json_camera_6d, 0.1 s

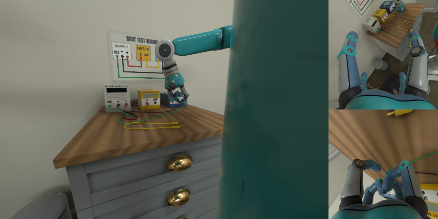R 71 -36 491, 34 82 46, -59 -19 78, 17, tips 0 -15 111, 10 0 74, 0 15 111, -2 0 74. L -328 -257 -99, 20 35 92, 97 -20 -13, 126, tips 0 73 123, 73 0 123, 0 -73 123, -73 0 123. Base. Head -58 13. Camera 156, 0 -97 -23
{"right": {"position": [0.071, -0.036, 0.491], "rotation": [-0.733, 0.534, -0.422, -0.592, -0.195, 0.782], "gripper": 0.017, "thumb": [0.000, -0.015, 0.111], "index": [0.010, 0.000, 0.074], "middle": [0.000, 0.015, 0.111], "ring": [-0.002, 0.000, 0.074]}, "left": {"position": [-0.328, -0.257, -0.099], "rotation": [-0.141, -0.915, 0.379, 0.970, -0.204, -0.131], "gripper": 0.126, "thumb": [0.000, 0.073, 0.123], "index": [0.073, 0.000, 0.123], "middle": [0.000, -0.073, 0.123], "ring": [-0.073, 0.000, 0.123]}, "base": [0.000, 0.000, 0.000], "head": [-1.011, 0.230]}

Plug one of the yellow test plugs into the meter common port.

{"right": {"position": [0.054, -0.023, 0.454], "rotation": [-0.845, 0.492, -0.212, -0.355, -0.220, 0.909], "gripper": 0.018, "thumb": [0.000, -0.016, 0.111], "index": [0.094, 0.000, 0.110], "middle": [0.000, 0.015, 0.111], "ring": [-0.091, 0.000, 0.113]}, "left": {"position": [-0.327, -0.257, -0.099], "rotation": [-0.140, -0.915, 0.379, 0.970, -0.203, -0.132], "gripper": 0.126, "thumb": [0.000, 0.073, 0.123], "index": [0.073, 0.000, 0.123], "middle": [0.000, -0.073, 0.123], "ring": [-0.073, 0.000, 0.123]}, "base": [0.000, 0.000, 0.000], "head": [-1.010, 0.230]}
